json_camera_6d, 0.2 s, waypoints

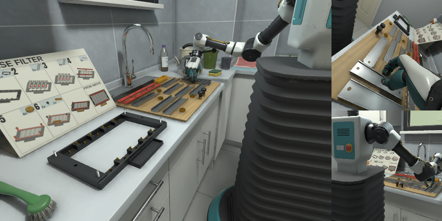R 177 -188 1148, 3 91 42, -48 38 -79, 13, tips 15 33 124, 24 60 125, 6 60 126, -10 40 66, -21 39 60. Base. Camera 359, -2 -90 -43
{"arm": {"position": [0.177, -0.188, 1.148], "rotation": [0.879, 0.179, -0.442, -0.476, 0.383, -0.792], "gripper": 0.013, "thumb": [0.015, 0.033, 0.124], "index": [0.024, 0.060, 0.125], "middle": [0.006, 0.060, 0.126], "ring": [-0.010, 0.040, 0.066], "little": [-0.021, 0.039, 0.060]}, "base": [0.000, 0.000, 0.000]}

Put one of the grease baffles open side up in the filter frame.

{"arm": {"position": [0.176, -0.182, 1.151], "rotation": [0.879, 0.182, -0.441, -0.476, 0.383, -0.791], "gripper": 0.013, "thumb": [0.015, 0.032, 0.124], "index": [0.024, 0.061, 0.126], "middle": [0.006, 0.060, 0.126], "ring": [-0.010, 0.040, 0.066], "little": [-0.021, 0.039, 0.060]}, "base": [0.000, 0.000, 0.001]}
